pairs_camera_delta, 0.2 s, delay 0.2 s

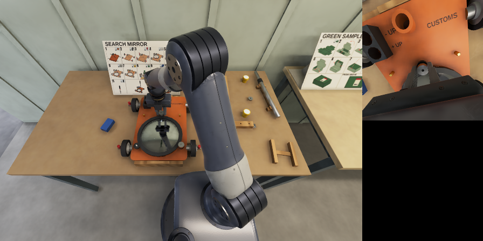R -102 -41 780, 0 55 83, 100 3 -2, 27. Base. Head 0 57. Camera 716, 0 -54 -84

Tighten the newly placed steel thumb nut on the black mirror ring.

position x=+0 y=+0 z=-1 rotation rx=+0.1 ry=+28.3 rz=+42.8 grip=-27 | base forward=+0 left=+0 turn_left=+0.0
